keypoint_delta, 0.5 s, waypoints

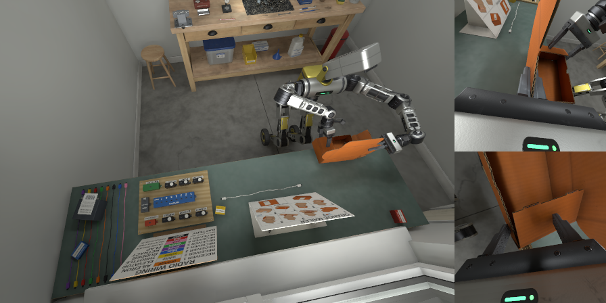R 625 999 507, 23 87 -43, 7 -46 -89, 82. L 827 914 415, -90 43 -12, -11 6 99, 3. Base. Camera 1941, 0 92 40, 100 0 0

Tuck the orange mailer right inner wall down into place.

R532500461459494579469562569 L499502498499500508499500499 B500500500
